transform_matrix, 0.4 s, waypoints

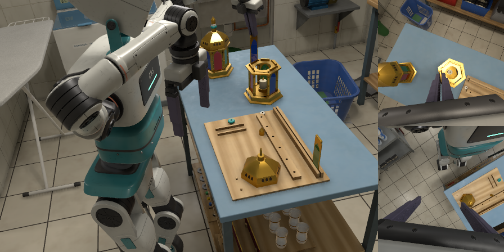R 320 -220 402, 0 0 -100, 32 95 0, 128. L 429 563 295, 16 21 -97, 80 -60 0, 6. Base. Camera 534 -1049 982, -21 79 -58, 98 19 -10
right matrix: -0.946 0.324 -0.004 0.320 0.324 0.946 0.001 -0.220 0.004 0.000 -1.000 0.402; gripper: 0.128
left matrix: 0.581 0.798 0.159 0.429 0.771 -0.602 0.207 0.563 0.261 0.002 -0.965 0.295; gripper: 0.006
base: 0.000 0.000 0.000

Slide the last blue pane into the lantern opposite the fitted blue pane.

left matrix: 0.581 0.799 0.159 0.429 0.771 -0.602 0.207 0.563 0.261 0.002 -0.965 0.224; gripper: 0.000
